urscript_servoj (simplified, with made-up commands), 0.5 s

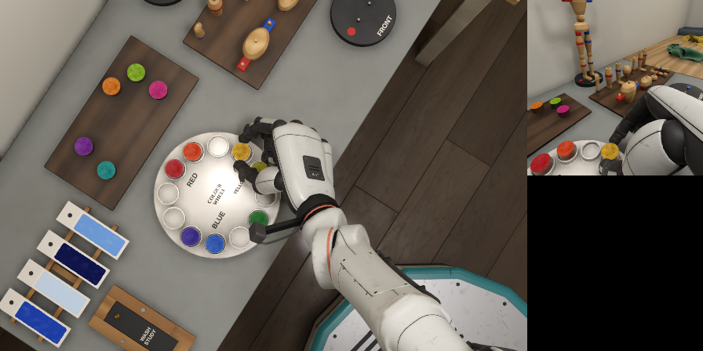R joints 9 35 127 23 -39 53, 674 -84 44, 49 31 -81, 57 -82 4, 12, tips 22 43 177, 22 90 178, 10 64 89, -14 61 80, -31 59 73. Torso joints 523. Base. Camera 559 -19 1357, 5 -4 -100, -72 -70 0
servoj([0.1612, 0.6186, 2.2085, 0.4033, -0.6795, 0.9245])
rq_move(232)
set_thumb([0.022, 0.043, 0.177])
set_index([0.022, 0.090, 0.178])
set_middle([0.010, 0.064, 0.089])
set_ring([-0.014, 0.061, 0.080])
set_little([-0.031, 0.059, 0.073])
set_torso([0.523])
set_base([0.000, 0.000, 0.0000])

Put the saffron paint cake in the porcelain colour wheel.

servoj([0.1617, 0.6406, 2.2026, 0.4037, -0.6991, 0.9357])
rq_move(255)
set_thumb([0.023, 0.048, 0.176])
set_index([0.022, 0.085, 0.177])
set_middle([0.009, 0.063, 0.095])
set_ring([-0.014, 0.059, 0.084])
set_little([-0.030, 0.057, 0.077])
